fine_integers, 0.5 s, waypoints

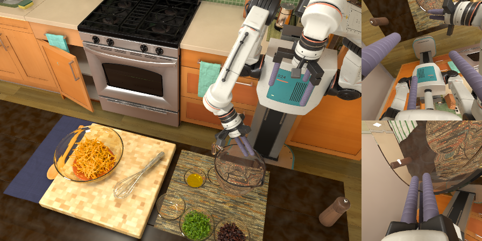R 595 -118 237, 21 64 -74, 49 -72 -49, 12. L 513 -50 508, 0 0 -100, 0 -100 0, 116. Camera 1237 -159 1094, -62 -22 -76, -34 94 0
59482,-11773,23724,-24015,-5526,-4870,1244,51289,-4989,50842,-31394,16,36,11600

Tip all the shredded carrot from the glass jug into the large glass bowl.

56503,-5048,22471,-22321,-9816,-3564,0,51226,-4956,50888,-31407,12,7,11600
